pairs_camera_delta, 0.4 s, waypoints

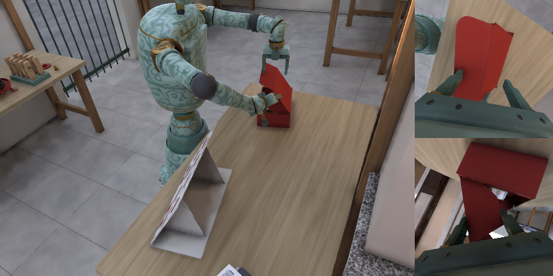R 301 -176 1455, 53 -22 82, -74 35 58, 69. L 316 -314 1465, 9 76 64, 96 11 -26, 90. Base. Camera 978, -10 -76 -64

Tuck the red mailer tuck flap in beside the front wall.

R: position x=+1 y=+0 z=-1 rotation rx=+0.1 ry=-0.1 rz=+0.6 grip=-5 | L: position x=+7 y=+36 z=+31 rotation rx=-0.1 ry=+0.0 rz=-0.6 grip=-19 | base forward=+0 left=+0 turn_left=+0.0
